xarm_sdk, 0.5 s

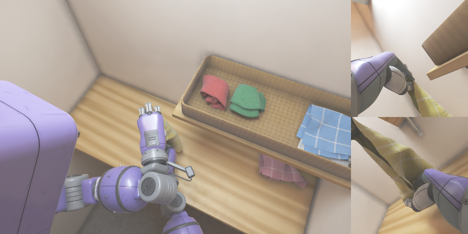R 449 64 914, 23 96 -15, 97 -24 0, 0, tips 15 43 122, 21 55 125, 5 52 124, -12 49 122. L 476 31 1110, 65 46 -60, -49 -35 -80, 0, tips 15 -43 123, 21 -56 125, 4 -55 124, -13 -51 122. Base. Camera 183 -213 1748, 42 26 -87, 44 -90 -5
right.set_servo_cartesian([449.0, 63.8, 914.4, -178.8, -81.3, 75.1])
right.set_gripper_position(0)
right.move_thumb(15.4, 43.5, 122.5)
right.move_index(20.9, 54.9, 125.0)
right.move_middle(4.5, 51.9, 124.4)
right.move_ring(-12.4, 49.2, 121.8)
left.set_servo_cartesian([475.6, 31.1, 1110.5, -126.9, -0.1, -54.9])
left.set_gripper_position(0)
left.move_thumb(15.2, -43.0, 122.5)
left.move_index(21.1, -55.8, 125.1)
left.move_middle(3.8, -54.6, 123.9)
left.move_ring(-12.7, -50.8, 121.8)
base.move(0.0, 0.0, 0.0)

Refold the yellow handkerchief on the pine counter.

right.set_servo_cartesian([448.0, 56.2, 916.5, -177.2, -82.6, 75.8])
right.move_thumb(16.3, 53.5, 118.5)
right.move_index(20.7, 47.1, 121.8)
right.move_middle(4.7, 49.6, 123.4)
left.set_servo_cartesian([475.5, 31.1, 1110.6, -126.9, -0.1, -54.9])
left.move_thumb(16.6, -52.9, 118.3)
left.move_index(19.9, -46.8, 121.8)
left.move_middle(4.0, -53.0, 123.0)
left.move_ring(-12.7, -51.2, 121.8)
base.move(-0.2, 0.0, 0.0)
